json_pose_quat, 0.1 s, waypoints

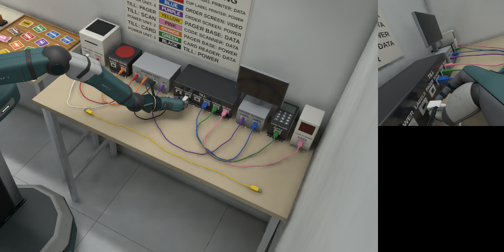R 593 614 890, 6 89 -45, 100 -5 3, 4, tips 15 33 124, 16 59 126, 7 45 64. Base. Camera 1093 -472 2039, -27 62 -74, 89 46 6
{"arm": {"position": [0.593, 0.614, 0.890], "rotation": [0.351, -0.611, -0.593, -0.388], "gripper": 0.004, "thumb": [0.015, 0.033, 0.124], "index": [0.016, 0.059, 0.126], "middle": [0.007, 0.045, 0.064]}, "base": [0.000, 0.000, 0.000]}

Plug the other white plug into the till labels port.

{"arm": {"position": [0.593, 0.621, 0.890], "rotation": [0.350, -0.612, -0.592, -0.390], "gripper": 0.000, "thumb": [0.016, 0.046, 0.120], "index": [0.018, 0.046, 0.121]}, "base": [0.001, 0.000, 0.000]}
